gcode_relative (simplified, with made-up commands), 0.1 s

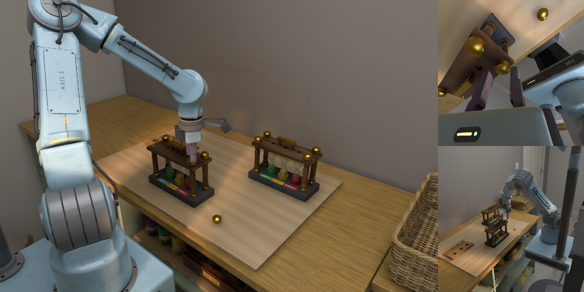R 412 59 181, 0 0 -100, -52 -86 0, 34. Base. Camera -135 -514 614, 67 59 -45, 65 -76 -1

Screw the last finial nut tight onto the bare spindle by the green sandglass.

G91 G1 X-0.2 Y-4.9 Z6.2 A-0.1 B-0.2 C7.5 S34.1
